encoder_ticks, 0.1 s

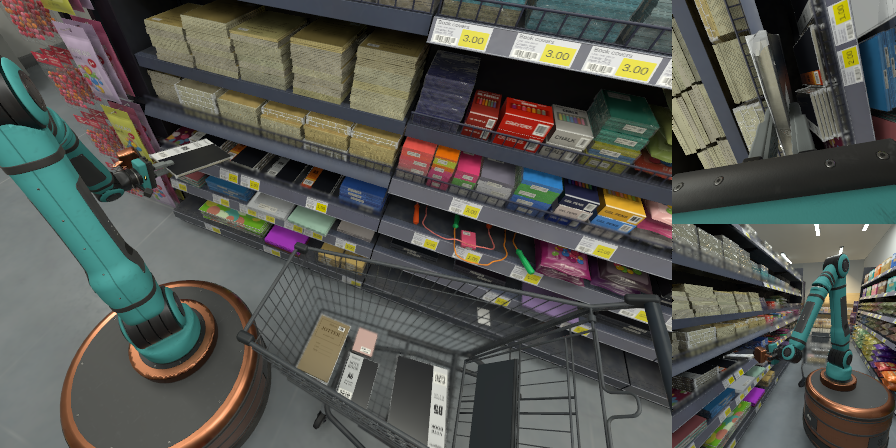R joints -63 11 139 -101 71 62, 493 384 717, 97 -15 -20, -19 6 -98, 14. Base. Camera -10 -597 1497, 57 29 -76, 50 -87 4
1335,2168,3635,904,2855,2752,14,0,0,2048

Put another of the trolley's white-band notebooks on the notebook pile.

1307,2266,3631,786,2916,2853,0,0,0,2048
